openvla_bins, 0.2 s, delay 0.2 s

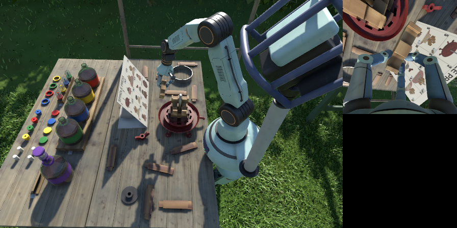R -54 -177 1272, -18 69 70, -98 -13 -13, 27, tips 0 -27 147, 14 13 144, -14 13 144. Base. Camera 1165, 3 -61 -79

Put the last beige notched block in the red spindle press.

138 150 114 131 98 61 22 128 128 128 128 128 128 128 128 128 128 128 128
